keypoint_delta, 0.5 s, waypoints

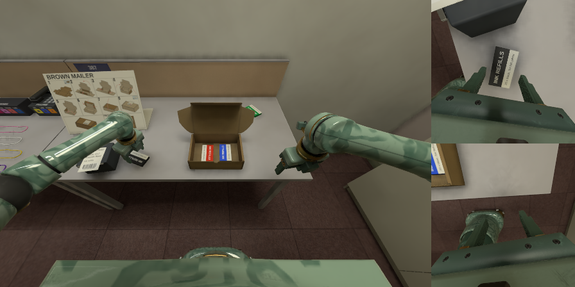R 253 444 238, 0 100 9, 99 -2 17, 67. L -365 542 369, -21 97 8, 37 0 93, 71. Base. Head 0 52. Camera 1344, 0 78 62, 100 0 0

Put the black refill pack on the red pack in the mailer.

R500500500500500500500500500 L494533503500500501499501501 B500500500
